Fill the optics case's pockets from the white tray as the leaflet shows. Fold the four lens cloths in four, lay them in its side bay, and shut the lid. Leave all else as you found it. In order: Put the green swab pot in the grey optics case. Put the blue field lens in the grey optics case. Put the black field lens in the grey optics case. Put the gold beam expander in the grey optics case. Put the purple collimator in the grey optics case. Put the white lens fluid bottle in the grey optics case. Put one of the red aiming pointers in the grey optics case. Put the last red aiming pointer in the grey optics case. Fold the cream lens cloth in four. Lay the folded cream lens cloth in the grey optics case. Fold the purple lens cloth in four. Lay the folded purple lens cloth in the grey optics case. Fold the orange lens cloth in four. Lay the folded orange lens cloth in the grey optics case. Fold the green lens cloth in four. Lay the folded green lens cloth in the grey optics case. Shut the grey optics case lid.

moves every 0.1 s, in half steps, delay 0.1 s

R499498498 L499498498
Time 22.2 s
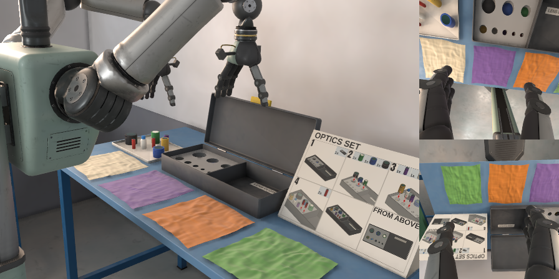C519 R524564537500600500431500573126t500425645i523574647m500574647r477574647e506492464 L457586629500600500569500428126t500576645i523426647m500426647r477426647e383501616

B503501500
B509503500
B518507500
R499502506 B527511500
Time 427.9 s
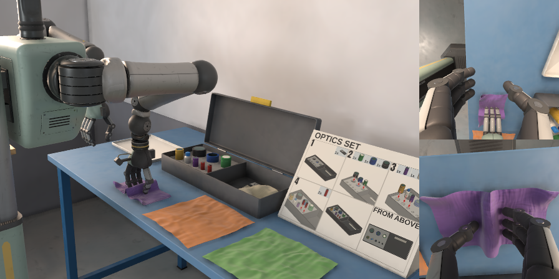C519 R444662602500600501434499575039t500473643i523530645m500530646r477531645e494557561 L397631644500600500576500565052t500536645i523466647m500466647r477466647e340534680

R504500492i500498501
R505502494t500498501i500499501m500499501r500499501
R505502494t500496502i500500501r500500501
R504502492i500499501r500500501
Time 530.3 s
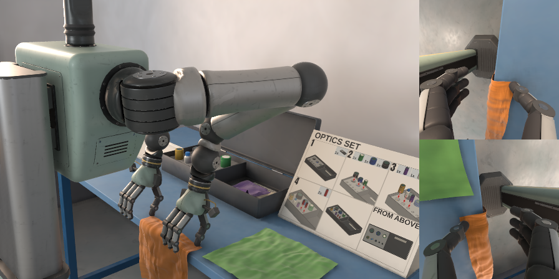C519 R490659508479596483427473438075t500453645i523546647m500546647r477546646e554547486 L452659551479596482574528562075t500547645i523454647m500454647r477455647e429554616

R530504525500500497500t500496500 L530504525t500505500
R528504524503500498500 L530504525502500499500
R528504524503500498500t500495499 L528504526503500498500e508488497
R528504524 L528504526503500498500t500506500
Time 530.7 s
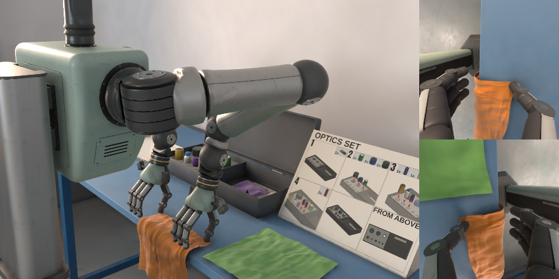C519 R495659513481597484426475438075t500453645i523546647m500546647r477546646e554546486 L458659556480597484574526562074t500547645i523454647m500454647r477455647e430554616

R530504525500500497500 L527504525
R530504525502500496500e496490508 L528504526500498497500
R527504525t500496500 L528506526502498496500t500506500
R527504525502500499500 L528506526503500498500t500506500
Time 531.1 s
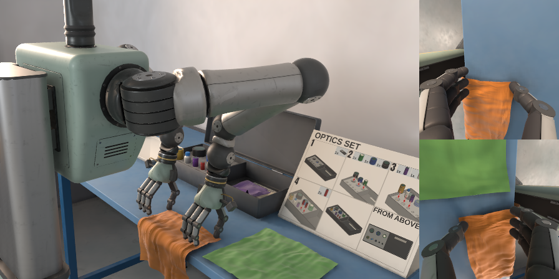C519 R502660519484598486425478437077t500451644i523546647m500546647r477546646e553544486 L465659562483598485574522563075t500547645i523454647m500454647r477455647e431551616

R528504524503500498500 L528504526
R530504522t500497501 L530504525502500499500
R528504524500500497500t500498501 L530506525
R528504524500500497500 L528506526502500499500t500506500
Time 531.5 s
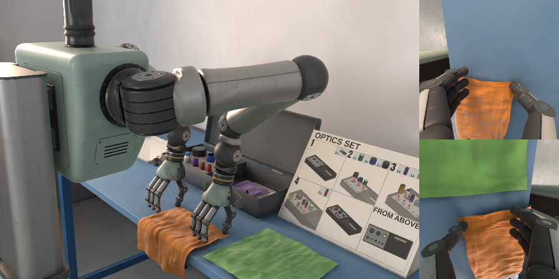C519 R509660524485598488425481437077t500451645i523546647m500546647r477546646e553543487 L471660568485598488575519563075t500547645i523454647m500454647r477455647e432551615

R530504525502500499500 L528506526503500498500
R530504525502500499500 L528506526503500498500
R528504524502500499500t500498500 L528506526502498499500
R528506524503500498500 L528506526502498499500
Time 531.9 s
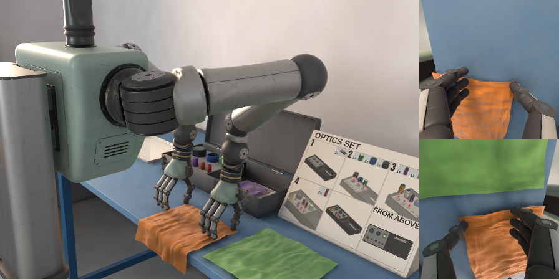C519 R514660529487599489425483436077t500451645i523546647m500546647r477546646e553543487 L476660572487599490575516564075t500548645i523454647m500454647r477455647e433550614

R528506524 L528506526500500497500
R528504524500500497500t500498500 L528506526500500497500
R528504524500500497500e492498516 L525506526502500499500
R525504519502500499500e496502508 L522506521t500506501
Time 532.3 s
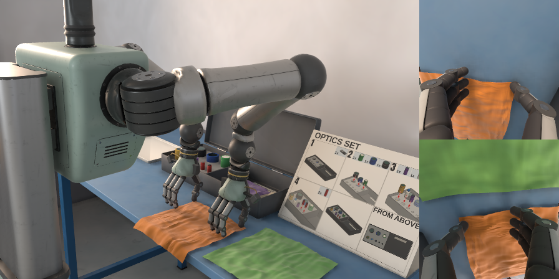C519 R521660535490599491425487436076t500452645i523546647m500546647r477546646e552542489 L484660579490599491575513564076t500548645i523454647m500454647r477455647e435550613

R518504514e500510503 L518506517500500500500
R512504509e501510502 L510506510
Rt500499500e500510503 Lt500505500
hold
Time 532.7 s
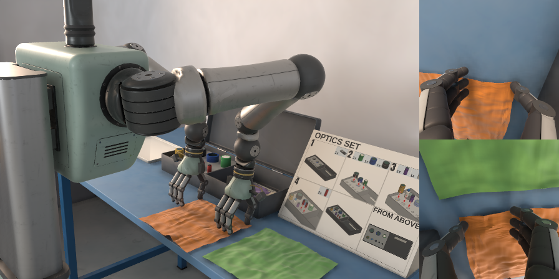C519 R525661538491599492425488436076t500452645i523546647m500546647r477546646e552543489 L487660581491599492576512564077t500549645i523454647m500454647r477455647e436550613

Lt500504500
hold
R499498498 L498500501
R498494497 L497494500t500504500
R495486496 L496486495t500502500
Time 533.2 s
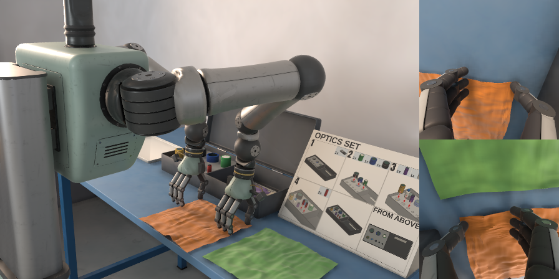C519 R525660538491599492424488436076t500452645i523546647m500546647r477546646e552543488 L487660582491599492576512564078t500550645i523454647m500454647r477455647e436550613

R489478496499500498500t500501500i500499500m500499500r500499500 L494480489i500501500
R482476493500500497500t500504500i500497500m500497500r500497500 L493476481502500499500t500494500i500503500m500503500r500503500e503480498
R477478493503500498500i500498500m500498500r500498500 L490478475503500498500t500496500i500501500m500501500r500501500e503486498
R471482492505500496500t500499500i500499500m500499500r500499500 L491480469505500496500t500499500m500500499r500500499e505492496
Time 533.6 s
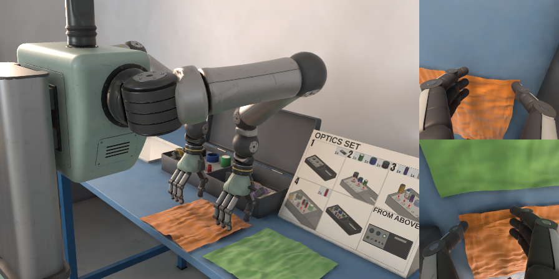C519 R522656537492599492424489436074t500453645i523544647m500545647r477545646e552540488 L486656579491599493576511564076t500549645i523456647m500455647r477456647e436547613

R465486491505500494500t500502500i500497500m500497500r500497500 L492486463505498494500t500497500i500503500m500502500r500502500e505494496
R461486492505500494500t500505500i500495500m500495500r500495500 L492486461505500494500t500494500i500505500m500505500r500505500
R461486492504500495500i500495500m500494500r500494500 L491486459504500495500t500490500i500506500m500506500r500506500
R460486491504500495500t500508500i500495500m500495500r500495500 L490486457504500495500t500489500i500505500m500508500r500508500
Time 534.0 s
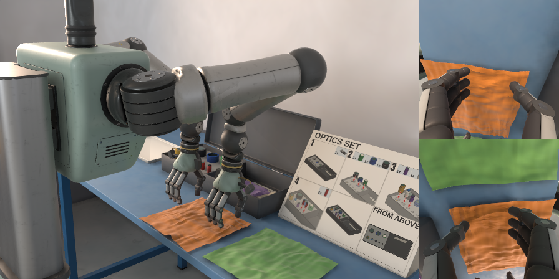C519 R515653536496600496424494435067t500456645i523541647m500541647r477541646e551539489 L485653571495600496576506565069t500545645i523459647m500458647r477458647e437545612

R460486491505500494500t500505500i500495500m500495500r500495500 L490486457505500494500t500490500i500505500m500505500r500505500
R467488493505500496500t500505500i500495500m500495500r500495500 L492488463504500495500t500496500i500505500m500505500r500505500
R474492492503500498500t500505500i500495500m500495500r500495500 L492492473503500498500t500496500i500505500m500504500r500504500
R485496497t500501500i500499500m500499500r500499500 L496496485t500496499i500502500m500502500r500502500
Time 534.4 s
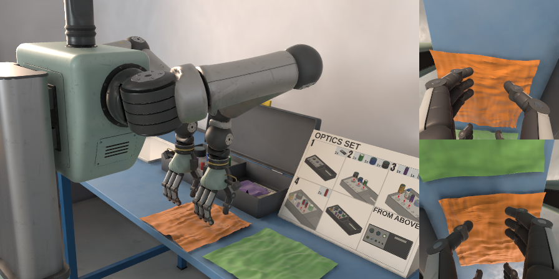C519 R508651534499600499424499435056t500462645i523536647m500535647r477536647e550538491 L483651563499600499576501565054t500536645i523465647m500465647r477465647e439544610

R494498499t500505500i500498500m500498500r500498500 Lt500499500
Rt500502500i500498500r500498500 Li500501500m500501500r500501500
Rt500503500m500498500 Lt500500499
Rt500501500i500499500m500499500r500499500 Lt500499500
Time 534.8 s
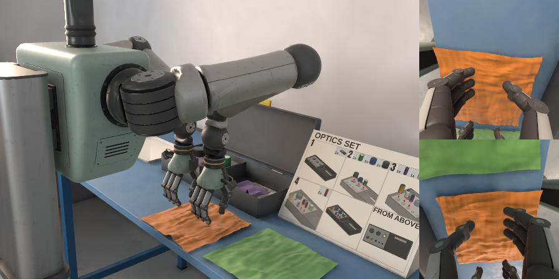C519 R507650534500600500424500435050t500465645i523533647m500533647r477533647e550538492 L483651562499600500576501565050t500535645i523466647m500466647r477467647e440544610

R499506498t500501500i500499500 L497506500
R500516500t500505499i500497499m500497499r500497499 L500516500t500495500i500502500m500502500r500502500
R501528502t500502500i500498500m500498500r500498500 L501528502t500499500
R502534503t500504500i500498500m500498500r500498500 L502534503r500501500
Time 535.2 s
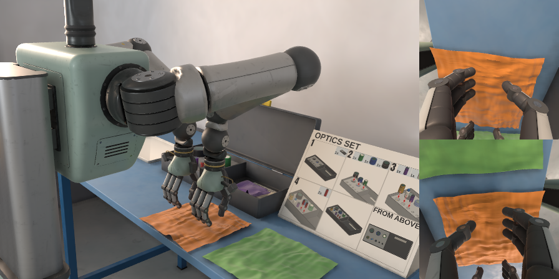C519 R507654534500600500424500435045t500468645i523531646m500531646r477531646e550540492 L483654562499600500576501565047t500532645i523468647m500468647r477468647e440547610

R502532503t500499500i500500501m500500501e497518510 L502532503r500501500
R500528503t500499500i500501500 L501528502
R498522501i500501500 L498522501
R500516500 L498516501
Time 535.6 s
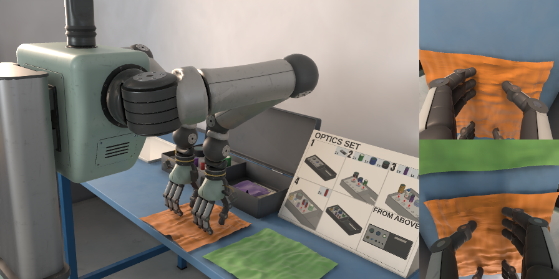C519 R507661535500600499424499435046t500468645i523531647m500531647r477531646e549544495 L484661563499600500576501565047t500533645i523468647m500468647r477469647e441551609

R500510500r500501500 L499512498
R499508498 L499508498
Ri500499500
hold
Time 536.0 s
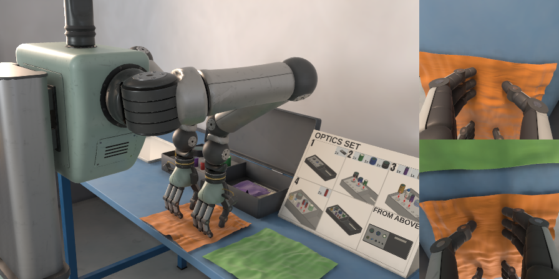C519 R507662535500600500424499435045t500467645i523531647m500531647r477531646e549545495 L484662563500600500576500565047t500533645i523469647m500469647r477469647e441552609

hold
Rt500502500i500498500m500499500r500498500 L500506500t500498500i500502500m500502500r500502500
R501502502t500504500m500498500 L501506502t500496500
R502502503t500509498i500495499m500495499r500496499 Lt500492498i500505499m500505499r500505499
R502504503t500513497i500493499m500492499r500494499 L501506502t500488497i500507499m500507499r500507499
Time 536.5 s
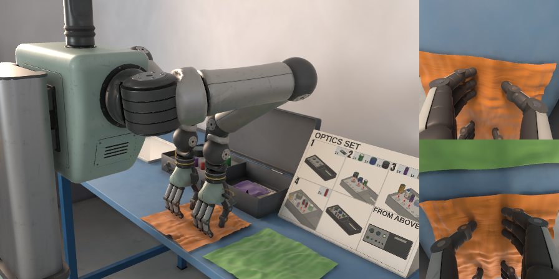C519 R508662536500600499424499435041t500470645i523529646m500529646r477529646e549545495 L484662564500600500576500565042t500530644i523470646m500470646r477470646e441552609

R503502500i500493499r500494499 L501504502t500489497i500507499m500507499r500507499
R503502500t500509498i500494499m500494499r500494499 L501504502t500491498m500506499r500506499
R504502502t500507499i500495500m500494500r500495500 L501502502t500494500i500505500m500505500r500505500
Ri500495500m500495500r500495500 L502502503t500495500i500505500m500505500r500505500
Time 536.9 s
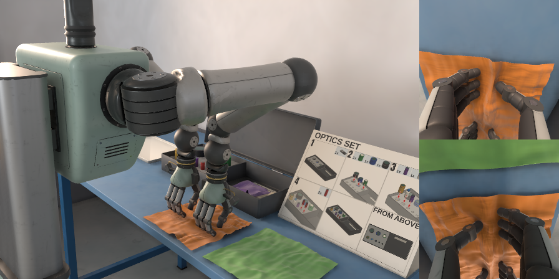C519 R509662536500600499424499435022t500482642i523522645m500522645r477523645e549546495 L485662564499600500576501565024t500519642i523477645m500477645r477478645e441553609

R501500502t500504500i500495500m500495500r500496500 L504502502t500496500i500505500m500504500r500504500
R502500503t500504500i500495500m500495500r500496500 Lt500495499i500505500m500504500r500504500
Rt500504500i500496500r500496500 L501502502t500495499i500504500m500504500r500504500
R503500500t500504500i500496500m500496500r500496500 L502502503i500504500m500504500r500504500
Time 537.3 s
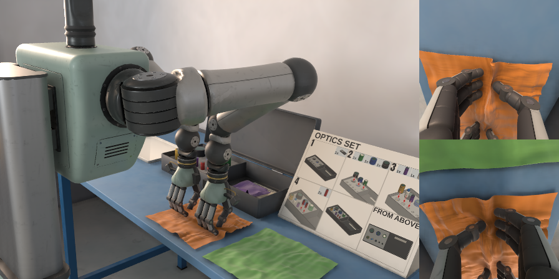C519 R509662537500600499424499435012t500486642i523516645m500516645r477518645e549546495 L485662565499600500576501565014t500514641i523483645m500482645r477483645e442553609

R504500502t500504499m500496499r500496499 L502502503t500496500m500504500r500504500
Rt500504499i500497499m500496499r500496499 L502502503i500503500m500503500r500503500
R501500502t500504499i500497500m500496500 L502502503t500497500i500503500m500503500r500503500
R501500502i500497500r500497500 Lt500497499i500503500m500503500r500503500
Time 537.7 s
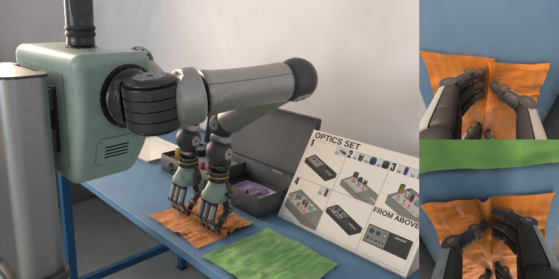C519 R510662537500600500424499435005t500490641i523513645m500513644r477514644e549546495 L486662565499600500576501565007t500511641i523486645m500486645r477486645e442553609

R501498502m500498500 L501500502t500497499i500503500m500503500r500503500
R501500502t500503500i500497500m500498500r500497501 L502500503t500497499
R501500502m500497500r500498500 Li500502500m500502500r500502500
R501498502t500503500i500498500r500498500 L503500500t500497500m500502500r500502500
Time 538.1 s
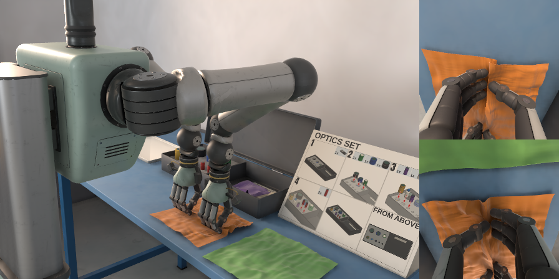C519 R510662538500600500424500435000t500492641i523510645m500511645r477511645e549546495 L487662566499600500576501565002t500508641i523489644m500489645r477489645e442552609

R502498503t500503499i500498499m500496499r500498499 L503500500i500502500
Rt500504499i500497500r500497500 L501498502m500503500r500502500
R501498502m500496499 L501498502t500497499i500502500
R503498500i500498500 L501498502t500496499i500502500m500504499r500502500
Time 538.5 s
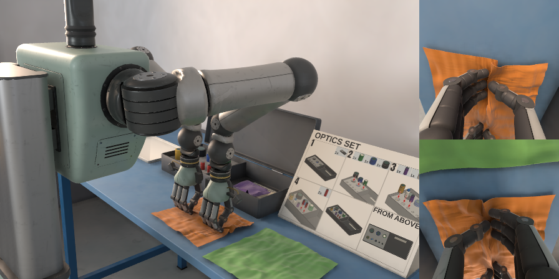C519 R511662539500600500424499435000t500493642i523507645m500510645r477509645e549545495 L488662566499600500576501565001t500507641i523491644m500489645r477491645e442552609

Rt500504499i500498500m500495499r500498500 Lr500502500
R499498498 Li500502500m500504499r500502500
Rt500505498m500494498r500498499 L499498498t500497499
R499496498i500498499r500498499 L499496498r500502500
R499494498 Lt500496499i500501500m500505499e504492499
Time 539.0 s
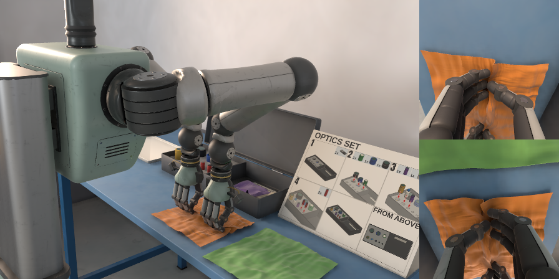C519 R512662539500600500424500435000t500493642i523506645m500510646r477507645e550545494 L488662567499600500576501565000t500505641i523493644m500490645r477493645e442552609

Rr500498500 L499496498i500501500
R497496500 L499494498i500502500r500501500
R497496500 L498494501t500496499m500506499r500502500
Rt500506498m500493498 Lm500506498
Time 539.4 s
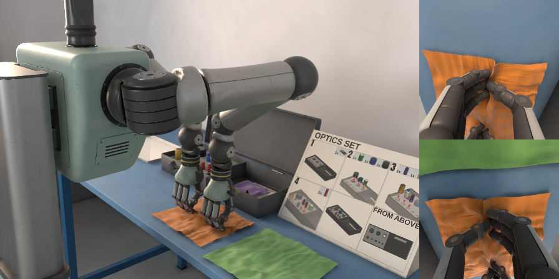C519 R511661539500600500424500435000t500493642i523505644m500510646r477506645e549544494 L488661567499600500576501565000t500504641i523495645m500490646r477495645e442551609

R499496498 Li500502500
Lt500496499m500506498r500502500
hold
Ri500499500 Lr500502499
R499494498t500506497r500499499 L499494498t500495498i500502499m500508497
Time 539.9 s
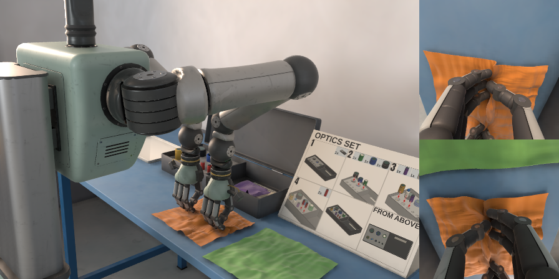C519 R511661539500600500424500435000t500494643i523505644m500511647r477506645e550544494 L488661567499600500576501565000t500503642i523496645m500490647r477497645e442551609

R500486500 L499484498
R500474500 L500474500i500501500
R500466500r500499500 L500466500
R500462500 L500462500
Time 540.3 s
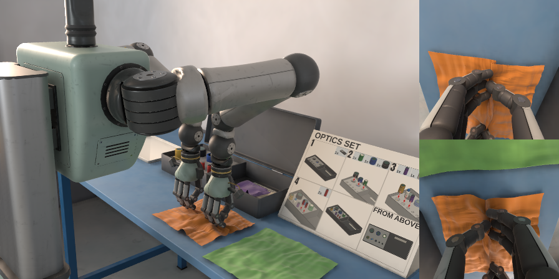C519 R512658539500600500424500435000t500494643i523504644m500511647r477505644e550542493 L488658567499600500576501565000t500503642i523498644m500490647r477498644e441549609

R500462500 L500462500
R502462503 L501462502i500501500r500501500
R505464506m500492497e498470494 L504462505
R508464507 L509466508
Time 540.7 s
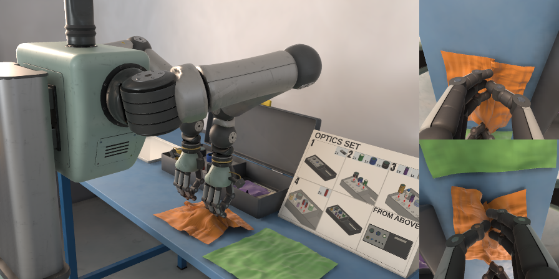C519 R513649540500600500424500435000t500494643i523504644m500511647r477504644e550535491 L489649567499600500576500565000t500503642i523498644m500490647r477498644e440542610

R509466508 L512466509t500501501i500497501m500505498r500497501
R512466509 L513466510t500503502i500496502m500504499r500496502
R513468510 L511468511t500504501
R509476508 L509476508i500498501
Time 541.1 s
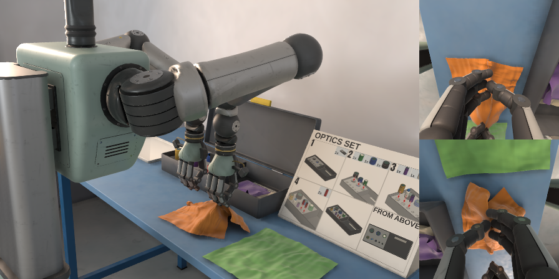C519 R515642541500600500424500435000t500494643i523504644m500511647r477504644e550531490 L491642569499600500576501565000t500504643i523496645m500490647r477497645e439539610

R504488505 L502488503t500501500
Lt500500501
Lm500503499
hold
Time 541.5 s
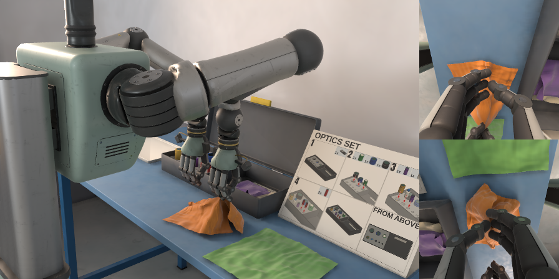C519 R516639543500600500424500435000t500494643i523504644m500511647r477504644e549529489 L492639571499600500576501565000t500506644i523494646m500491647r477495646e438537610

hold
R499500496 L499504496
R501502494 L499510493t500501500i500499500m500502499r500498500
R502504493 L501516492t500506501i500495501m500498500r500494501
R502506493 L503520490t500504501i500497501m500500499r500497501
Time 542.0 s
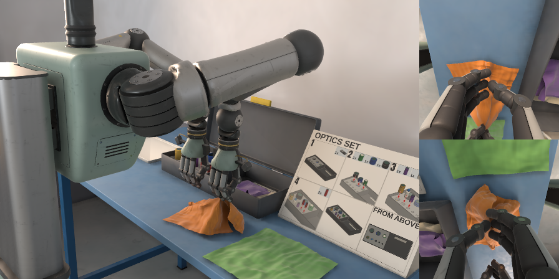C519 R517640542500600500424500435000t500494643i523504644m500511647r477504644e550530488 L493642570499600500576501565000t500508644i523493646m500491647r477493646e440539609

R501506492 L503522490t500506501i500495501m500497500r500495501
R503506490 L503524490t500502500i500498500m500499500r500498500
R502508493 L503524490t500505500i500495500m500496500r500495500
R502508493 L501524492502502499500t500501500i500499500m500499500r500499500
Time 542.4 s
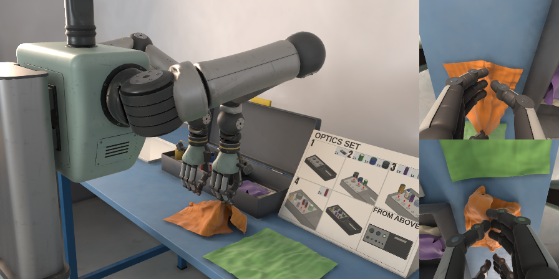C519 R517642540500600500424499435000t500494643i523504644m500511647r477504644e551531487 L494647568499600500576501565005t500512645i523489647m500489647r477489647e442543608

R501508494 L499524493t500504500i500496500m500496500r500496500
R498508494 L499526493t500502500i500499500m500498500r500499500
R498508494 L501524492t500505500i500495500m500495500r500496500
R501506494 L501524492t500502500i500499500m500499500r500499500
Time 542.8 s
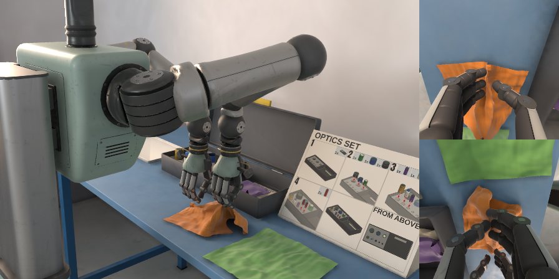C519 R518644539500600500424500435000t500494643i523504644m500511647r477504644e551532487 L494652567500600500576500565011t500515645i523486647m500486647r477486647e444545607

R502506493502500499500 L501524494t500504500i500496500m500496500r500496500
R502508493 L498524497t500502500i500499500m500499500r500498500
R499508493 L498524497t500505500i500496500m500495500r500495500
R499508496 L499522496t500507500i500493500m500493500r500493500
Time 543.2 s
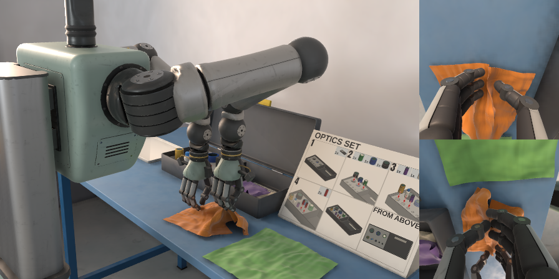C519 R518646538500600500424500435000t500494643i523504644m500511647r477504644e552533486 L494658566499600500576500565017t500518645i523483647m500483647r477483647e445549606

R499510496 L500520497t500510500i500490500m500490500r500490500
R498510497 L499516498t500511500i500488500m500489500r500489500
R499506498 L496512498t500512500i500488500m500488500r500488500
R499504498 L497506500t500511500i500489500m500490500r500490500
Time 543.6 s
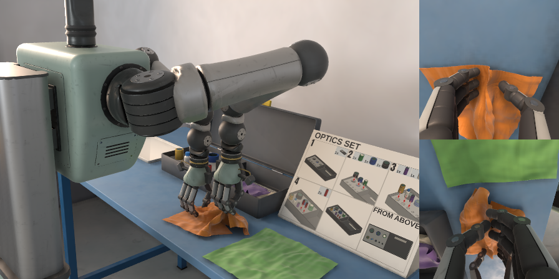C519 R518648538500600500424500435000t500494643i523504644m500511647r477504644e552535486 L495662565500600500576500565037t500528645i523474647m500473647r477473647e446553606

Lt500510500i500490500m500491500r500491500
Lt500508500i500492500m500493500r500493500
Lt500506500i500493500m500494500
Lr500496500
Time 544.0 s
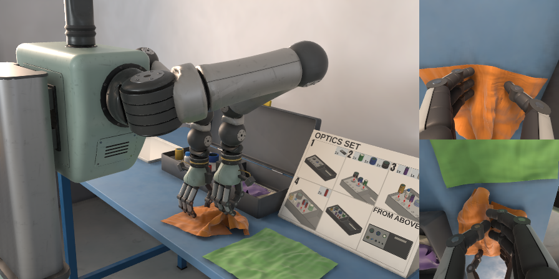C519 R519648538500600500424500435000t500494643i523504644m500511647r477504644e552535486 L495662565500600500576500565057t500538645i523464646m500464646r477464646e446553606

hold
Lt500499500i500499500m500499500r500499500
Lt500493499i500503500m500503500r500504500
R498500501 L497506500t500488499i500506500m500506500r500506500
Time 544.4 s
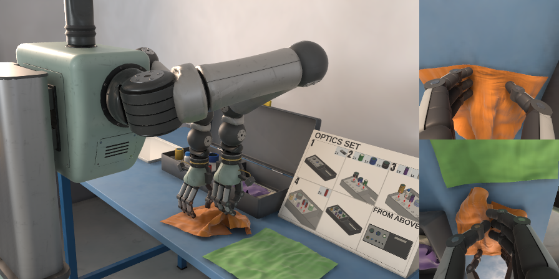C519 R519648538500600500424500435000t500494643i523504644m500511647r477504644e552535486 L495662565500600500576500565058t500538644i523463646m500463646r477463646e446553606

R500500503 L498506501t500487499i500507500m500507500r500507500
R501500502 L501504504t500489499i500508500m500507500r500507500
R501500502 L501504504t500491499i500508500m500508500r500508500
R501500502 L501504504t500492499i500507500m500507500r500508500
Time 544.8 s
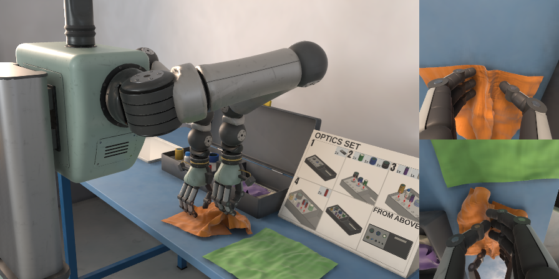C519 R519649538500600500424500435000t500494643i523504644m500511647r477504644e552536487 L495662566499600500576501565038t500526643i523470646m500470646r477470646e446553605

R501500502 L501504504t500493498i500507499m500507499r500507499
R501500502 L501504504t500495500i500506500m500505500r500506500
R500500503 L501504504t500506502i500500501m500500501r500500501
R500500503
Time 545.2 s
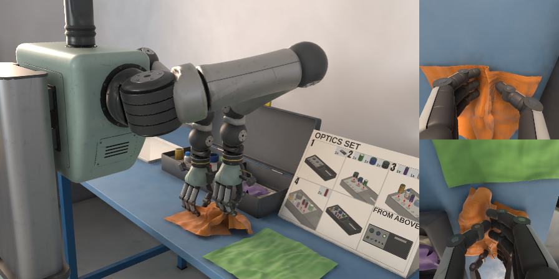C519 R520649539500600500424500435000t500494643i523504644m500511647r477504644e552536487 L496662566499600500576501564027t500521643i523476645m500476646r477476646e446553605

R501500502 L501504504t500505502i500500501m500500501r500500501
R501502502 L502504503t500499500i500500501r500500501
R502502503 L504506505t500494499i500502500m500502500r500502500
R502500503 Lt500490497i500504499m500504499r500504499
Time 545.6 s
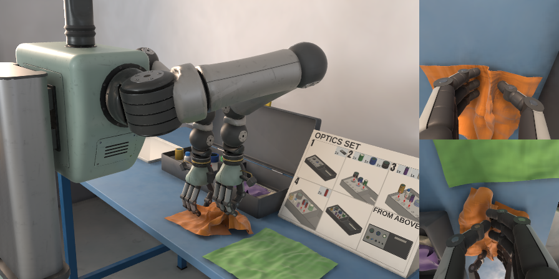C519 R520649539500600500424500435000t500494643i523504644m500511647r477504644e552536487 L497662567499600500576501565030t500523644i523476646m500476646r477476646e447553605

R501500502 L501506504t500489497i500505499m500505499r500505499
R501500502 L501504504i500505499m500505499r500505499
R501500502 L501504504t500494499i500504500m500504500r500504500
R500500503 L501504504t500496499i500503500m500503500r500504500
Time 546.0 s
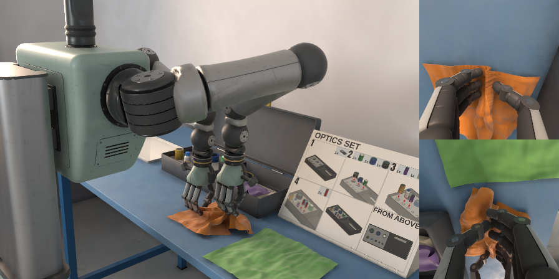C519 R521650540500600500424500435000t500494643i523504644m500511647r477504644e552537487 L498662567499600500576501565015t500513642i523481645m500481645r477481645e447553605

R500500503 Lt500496499i500503500m500503500r500504500
R501500502 L501502504t500496500i500503500m500503500
R501500502 L501502504t500497500r500503500
R501500502 L501502504t500497500i500503500m500503500
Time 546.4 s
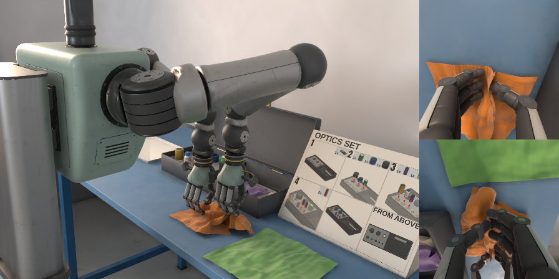C519 R521650540500600500424500435000t500494643i523504644m500511647r477504644e552537487 L498662568500600500576500564007t500509641i523485644m500485645r477485645e447553605

R500500503 L501502504r500503500
R500500503 L501500504t500497499i500503500m500502500
R501500502 L501500504m500502500r500503500
R501500502 L502500503t500498500i500502500m500502500
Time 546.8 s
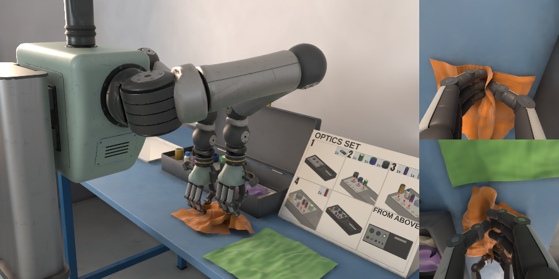C519 R522650541500600500424500435000t500494643i523504644m500511647r477504644e552537488 L499662569500600500576500565003t500507641i523487644m500487644r477487644e447553605

R501502502 L501500502t500498500m500502500
L501498502i500502500m500502500
R500500500 L500498503t500498500r500502500
Lt500498500m500503500
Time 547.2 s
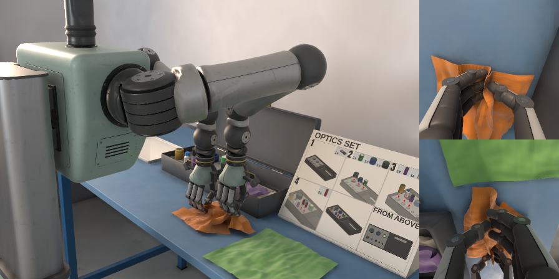C519 R523651541500600500424500435000t500494643i523504644m500511647r477504644e552537488 L500662569500600500576500565001t500506641i523489644m500488645r477489644e447553605

Lt500497499i500502500r500502500
L497498500m500504499
L497496500t500497499m500504499r500502500
Le504494499
L499496498i500501500
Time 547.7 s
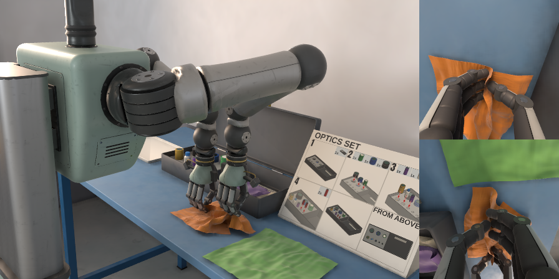C519 R523651541500600500424500435000t500494643i523504644m500511647r477504644e552537488 L499662570500600500576500565000t500505641i523491644m500488645r477491645e447552605

L499494498t500496499m500505499
L499494498i500502500r500501500
hold
Lr500502500
